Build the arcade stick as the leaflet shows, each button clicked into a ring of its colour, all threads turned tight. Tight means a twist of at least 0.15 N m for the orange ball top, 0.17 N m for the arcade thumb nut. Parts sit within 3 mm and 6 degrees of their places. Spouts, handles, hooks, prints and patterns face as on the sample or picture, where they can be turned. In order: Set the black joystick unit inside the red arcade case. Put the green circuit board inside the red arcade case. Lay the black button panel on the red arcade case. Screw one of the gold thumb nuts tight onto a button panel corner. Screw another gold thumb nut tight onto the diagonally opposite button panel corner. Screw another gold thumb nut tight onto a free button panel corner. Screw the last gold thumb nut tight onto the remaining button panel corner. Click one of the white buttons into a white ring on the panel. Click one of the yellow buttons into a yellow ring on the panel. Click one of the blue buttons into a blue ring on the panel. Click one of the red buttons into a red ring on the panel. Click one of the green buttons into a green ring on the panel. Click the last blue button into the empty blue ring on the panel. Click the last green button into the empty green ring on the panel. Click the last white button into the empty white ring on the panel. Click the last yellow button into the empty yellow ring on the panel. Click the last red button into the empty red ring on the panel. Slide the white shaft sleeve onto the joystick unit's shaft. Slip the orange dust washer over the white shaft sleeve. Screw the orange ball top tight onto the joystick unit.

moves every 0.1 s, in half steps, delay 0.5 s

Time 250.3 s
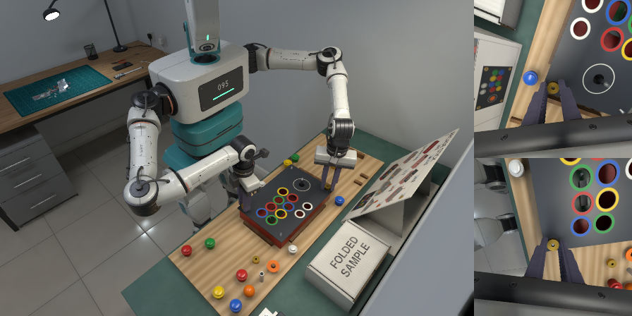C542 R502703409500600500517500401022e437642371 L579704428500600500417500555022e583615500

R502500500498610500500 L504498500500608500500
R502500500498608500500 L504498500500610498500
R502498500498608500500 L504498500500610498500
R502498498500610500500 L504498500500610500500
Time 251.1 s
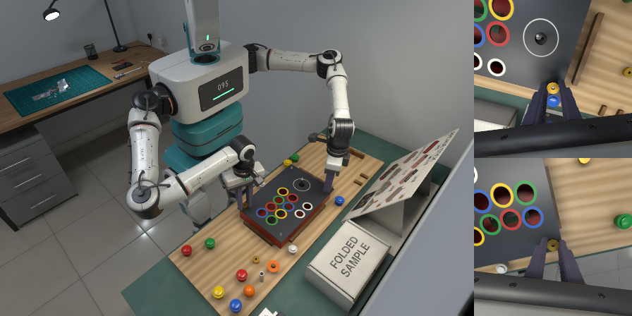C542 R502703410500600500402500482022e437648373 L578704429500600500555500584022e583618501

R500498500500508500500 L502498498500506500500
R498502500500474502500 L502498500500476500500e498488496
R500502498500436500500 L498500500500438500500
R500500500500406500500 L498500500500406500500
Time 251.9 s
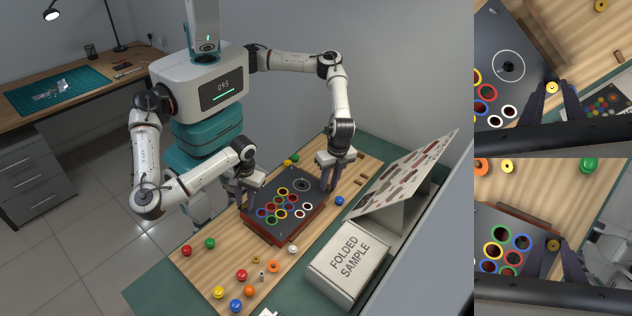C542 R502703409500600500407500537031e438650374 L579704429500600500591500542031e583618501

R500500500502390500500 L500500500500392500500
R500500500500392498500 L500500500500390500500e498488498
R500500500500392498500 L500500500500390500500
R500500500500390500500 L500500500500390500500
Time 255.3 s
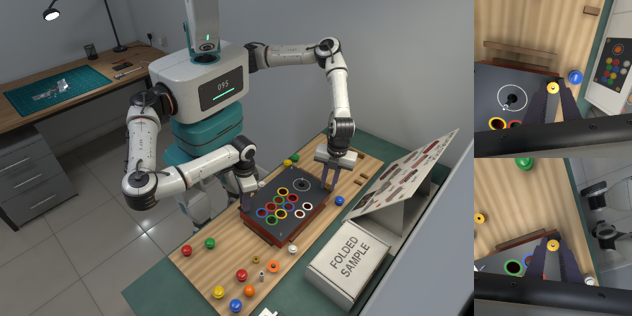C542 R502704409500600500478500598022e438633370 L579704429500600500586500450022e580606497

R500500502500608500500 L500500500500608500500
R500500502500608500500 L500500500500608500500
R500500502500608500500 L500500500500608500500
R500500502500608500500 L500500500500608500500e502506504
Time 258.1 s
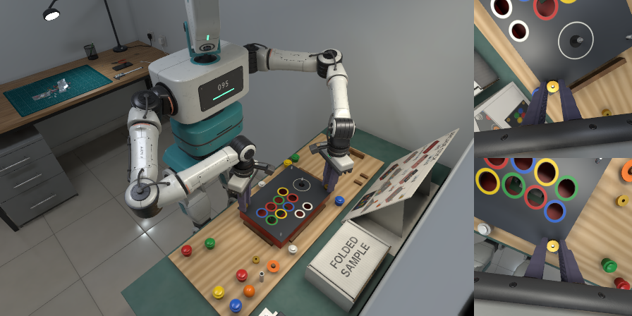C542 R502704409501600500451500413022e437645372 L579704429500600500471500596022e583617501

R500500500502502500509 L500500500500502500509
R500500500500502500500
hold
hold
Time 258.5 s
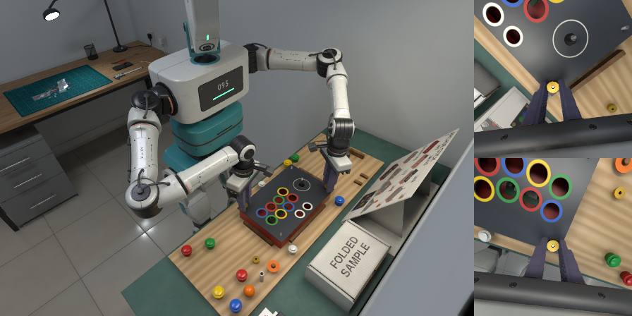C542 R502704409501600500445500416022e437645372 L579704429500600500479500598022e583616501

hold
hold
hold
R500484500 L502482500
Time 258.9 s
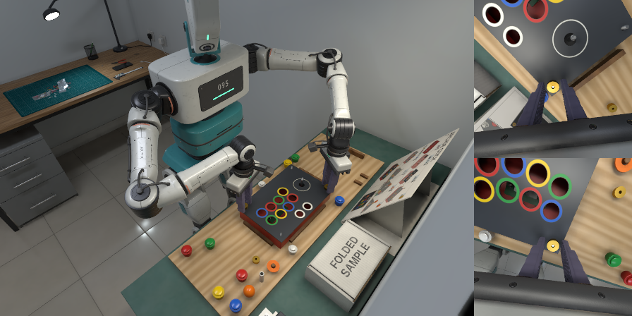C542 R502704409501600500445500417031e437645372 L579704429500600500479500598031e583616501

R500468498500498500500 L502466502500498500500
R502460490500488500500 L504454508500492500500
R504466476500474502505 L508454518500482500505
R508486456500452502500 L518476536500456500500
R510508440500432500500 L524506556500430502500
R510520434500422500500 L530522564500418500500
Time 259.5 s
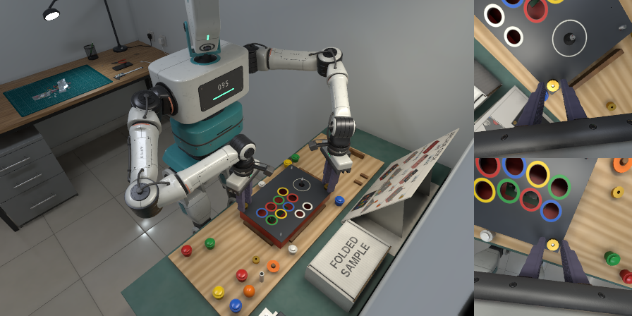C542 R502700409501600500445500416031e437643372 L579700429500600500479500598031e583614501

R510522432500420500500 L532524566500416500500
R512522430500420500500 L530524568500416500500
R512524430500420498500 L530526568500416500500e510504560
R512524432500420498500 L532526566500416500500e506500556
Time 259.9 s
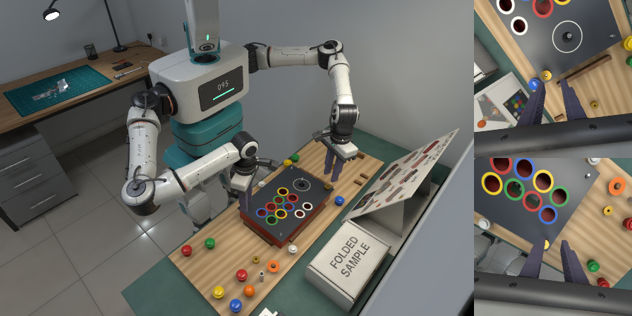C542 R504697400500600500477500403036e436640371 L582695436500600500449500586031e586611510

R510522432500420500500 L532526568500418502500
R512522432498420500500 L530526568500418502500
R512520436498424498500 L528526564502422500500
R508516450500442498500 L522518548502440500500
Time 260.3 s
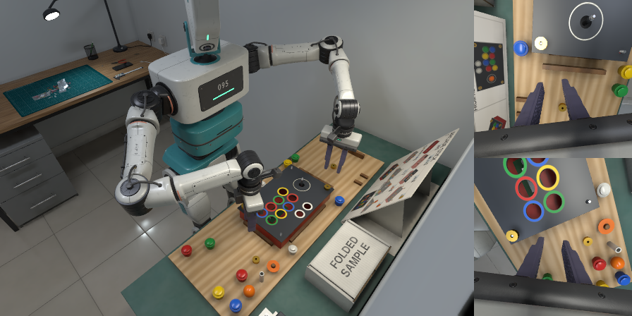C542 R507702385500600501536501407036e433639370 L589700451500600500408501538036e589612524

R506510468500462498500 L514512532500460500500
R502504484498482500500 L508506516500480500500
R500500494498494500500
R500500500
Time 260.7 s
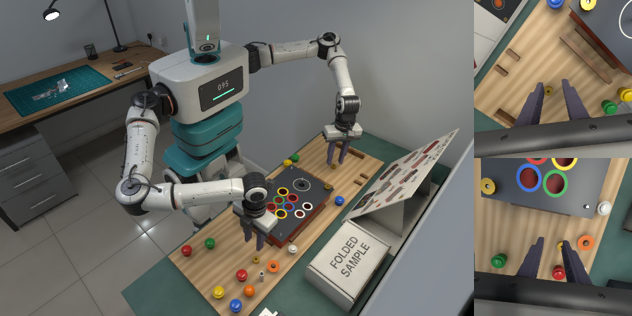C542 R509707370500600500582501443036e434639370 L596706466500600500403500477036e589614537

hold
R500502500 L500502500
R500512500 L500512500
R498524502 L500524500
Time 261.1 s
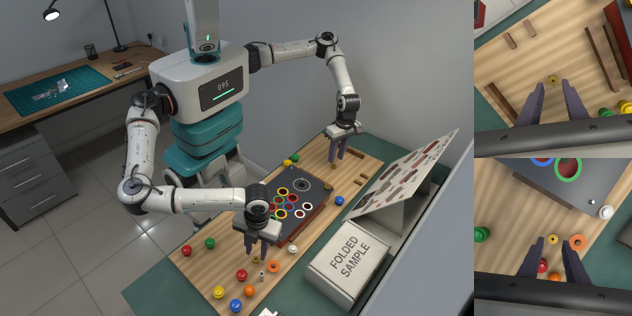C542 R510708366500600500591500458036e435638370 L598708470500600500409499459036e589615541

R498534502 L498534498
R500536500 L498538500
R500532500 L500532500
R500522500 L502522500e500500492
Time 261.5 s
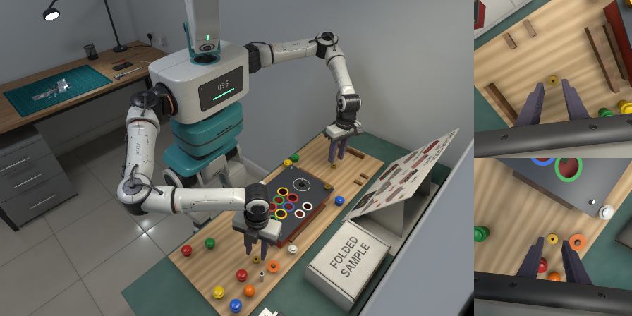C542 R510709366500600500591500458036e435639370 L598709470500600500408500460036e589615540

R500512502e502498500 L500512500e500498492
hold
hold
hold
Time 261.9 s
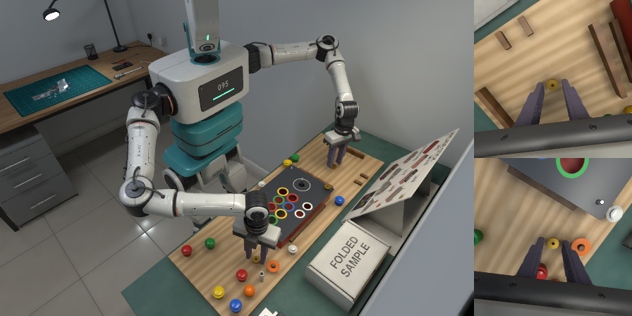C542 R510716366500600500591500458036e435642371 L597716470500600500408500460036e589618539

R500500498500500500464 L500500498500500500464
hold
R500498500
hold
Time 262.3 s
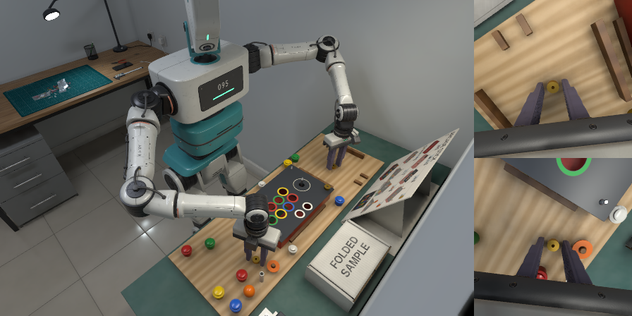C542 R510718366500600500591500458036e435642371 L597718470500600500408500460036e589618538

hold
R500500500
hold
hold
R502484500 L498484500
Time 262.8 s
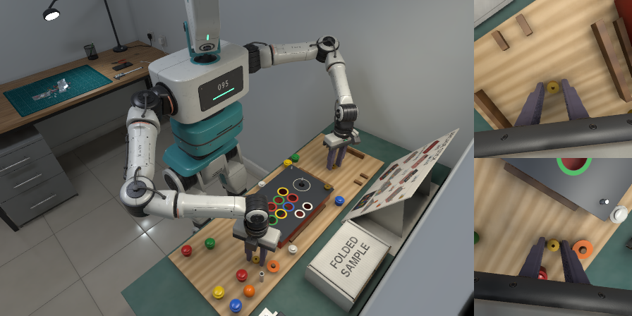C542 R510718366500600500591500458022e435642371 L598718470500600500408500460022e589618538

R504468502500498500500 L494468500500496500500
R510456508500490500500 L482454496500484498500
R516452512500478500500 L466448492502468500500
R522458516500452500500 L450456486502448500500
R524466518500430500500 L434468482500430500500
R528472520500422500500 L426474479500422500500e498478476
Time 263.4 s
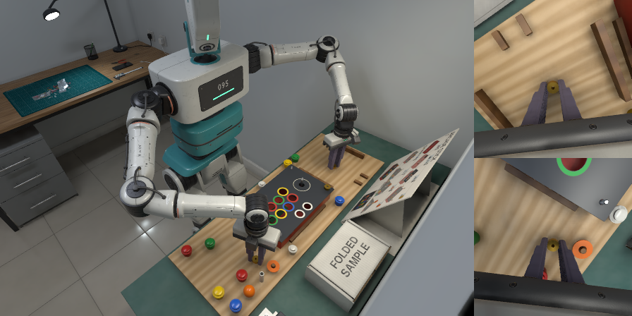C542 R510716366500600500591500458022e435640371 L597715470500600500409500460022e589617539

R532476524502420500500 L422476479500420502500
R534478524500420500500 L422478479500420502500
R536476524500420500500 L422478479500420500500
R536476526500420500500 L422478479500420500500
